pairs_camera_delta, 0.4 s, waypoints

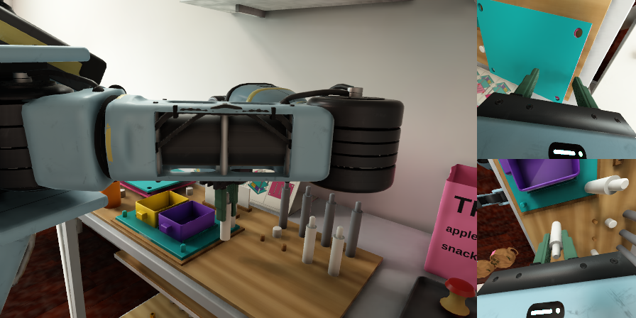R -26 112 673, -3 96 29, 64 -20 74, 21. L -382 -16 1131, 23 97 7, -73 13 67, 66. Base. Camera 417, 5 -96 -29

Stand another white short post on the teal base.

R: position x=-80 y=+0 z=-17 rotation rx=-0.2 ry=-0.1 rz=+0.3 grip=-9 | L: position x=+0 y=-1 z=+0 rotation rx=+0.1 ry=+0.0 rz=-0.1 | base forward=+0 left=+0 turn_left=+0.0
